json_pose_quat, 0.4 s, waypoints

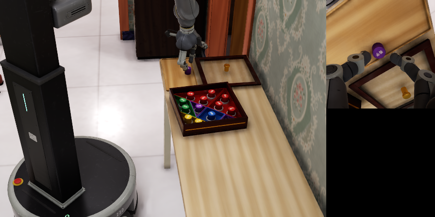R 510 -288 744, 14 3 -99, 98 17 15, 35, tips 0 -31 176, 30 123 158, 0 28 178, -30 124 157. Base. Camera -956 -1279 1814, 63 49 -60, 61 -79 0
{"arm": {"position": [0.510, -0.288, 0.744], "rotation": [0.045, 0.643, 0.762, 0.057], "gripper": 0.035, "thumb": [0.000, -0.031, 0.176], "index": [0.030, 0.123, 0.158], "middle": [0.000, 0.028, 0.178], "ring": [-0.030, 0.124, 0.157]}, "base": [0.000, 0.000, 0.000]}

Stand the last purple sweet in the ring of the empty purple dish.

{"arm": {"position": [0.510, -0.289, 0.723], "rotation": [0.046, 0.643, 0.762, 0.057], "thumb": [0.000, -0.030, 0.176], "index": [0.030, 0.124, 0.157]}, "base": [0.000, 0.000, -0.001]}
